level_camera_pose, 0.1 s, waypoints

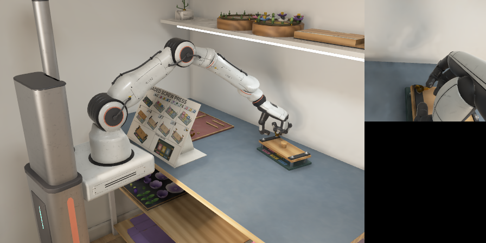R 436 734 1580, 3 100 0, 100 -3 -7, 22, tips 24 37 155, 24 99 157, 9 62 105, -14 57 94, -30 56 84. Base. Camera 799, 0 38 92, 100 1 0
R609684645503600500600497493022t500500500i500500500m500500500r500500500l500500500 B500500500

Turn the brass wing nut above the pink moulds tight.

R607684644504600500600496493021i500499500m501500499
